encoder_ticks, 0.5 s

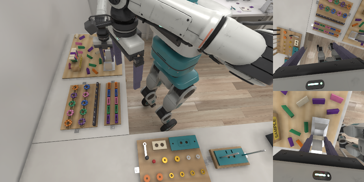R joints 106 61 -117 123 -91 75 -4, 372 -261 906, 0 0 -100, -90 43 0, 50. L joints 127 30 -99 93 -58 98 -117, 423 123 1168, 0 0 -100, 0 -100 0, 128. Torso joints 383. Base. Camera 569 419 1532, -30 -47 -83, -86 52 2
3250,2741,715,3450,1013,2898,2001,50,3491,2390,926,3110,1390,3168,720,128,383,0,0,2048

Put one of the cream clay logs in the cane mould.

3221,2736,705,3442,984,2874,2005,47,3491,2390,926,3110,1390,3168,720,128,383,0,0,2048
